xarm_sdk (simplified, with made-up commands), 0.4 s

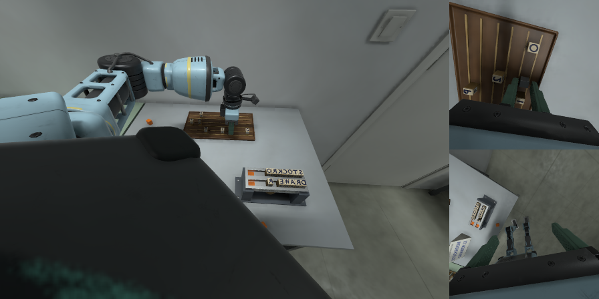R 402 -158 394, 0 0 -100, 0 -100 0, 110. L 500 399 32, 0 0 -100, -69 -73 0, 26. Base. Head 50 51. Camera 173 58 478, 41 48 -78, 76 -65 0
right.set_servo_cartesian([402.3, -157.7, 393.8, -179.9, -0.1, 0.0])
right.set_gripper_position(850)
left.set_servo_cartesian([500.4, 399.4, 32.0, -180.0, 0.3, -43.5])
left.set_gripper_position(200)
base.move(0.0, 0.0, 0.0)
head.move(49.6, 51.2)

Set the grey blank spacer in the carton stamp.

right.set_servo_cartesian([402.1, -157.8, 393.9, -179.9, -0.1, 0.0])
left.set_servo_cartesian([500.2, 399.5, 26.9, -179.9, 0.2, -43.5])
left.set_gripper_position(0)
base.move(-0.1, 0.1, 0.0)
head.move(49.5, 51.1)
